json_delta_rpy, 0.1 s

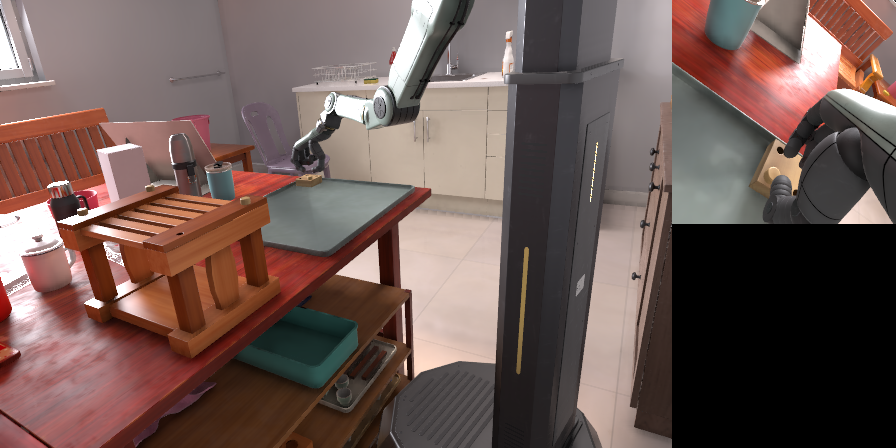R 756 -169 54, 2 1 -100, 98 20 2, 13, tips 22 34 128, 23 79 131, 8 52 89, -13 48 80. Base. Camera -409 901 469, 66 -66 -36, -73 -68 -9

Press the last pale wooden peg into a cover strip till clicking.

{"arm": {"position": {"x": -0.3, "y": 0.0, "z": -5.8}}}
